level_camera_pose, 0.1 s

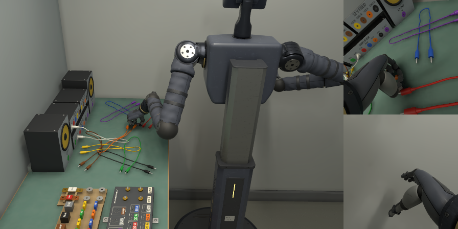R 548 726 1755, -1 71 71, -1 -71 71, 96, tips 15 -12 123, 21 106 124, 4 106 125, -13 107 122, -28 104 102. L -176 933 1550, 2 99 11, 98 0 -19, 0, tips 18 -39 105, 19 -52 107, 7 -44 63, -10 -42 57, -22 -41 51. Base. Camera 929, 1 48 88, 100 -2 0
R637682689499571571499429571096t500500500i500500500m500500500r500500500l500500500 L456733638502599511598500481000t500500500i500500500m500500500r500500500l500500500 B500500500

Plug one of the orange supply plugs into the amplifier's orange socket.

Ll501500500
